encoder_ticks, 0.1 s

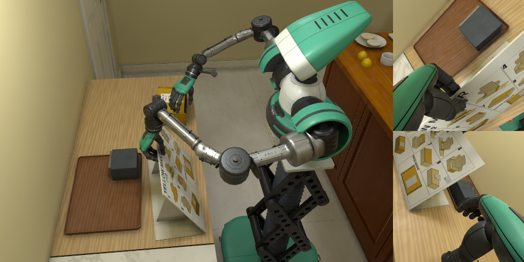R joints 55 94 -69 117 112 -36 -38, 410 -310 1069, 11 10 -99, 69 71 15, 83, tips 15 -2 124, 21 96 126, 4 96 126, -13 96 122, -27 93 108. L joints 80 17 -69 70 68 -97 44, 524 37 1125, -48 4 -87, -87 8 49, 2, tips 13 -38 124, 18 -55 125, 3 -54 125, -13 -52 121, -27 -51 109. Torso joints 399. Base. Camera 504 1053 2126, -8 -74 -66, -99 11 0
2673,3120,1263,3377,3325,1643,1613,83,15,-2,124,21,96,126,4,96,126,-13,96,122,-27,93,108,2960,2237,1260,2842,2827,943,2543,2,13,-38,124,18,-55,125,3,-54,125,-13,-52,121,-27,-51,109,399,0,0,2048

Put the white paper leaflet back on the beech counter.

2673,3119,1263,3377,3325,1643,1613,83,15,-2,124,21,96,126,4,96,126,-13,96,122,-28,96,106,2960,2237,1260,2842,2827,943,2543,9,13,-34,124,18,-60,125,3,-60,125,-13,-58,121,-28,-57,109,399,0,0,2048
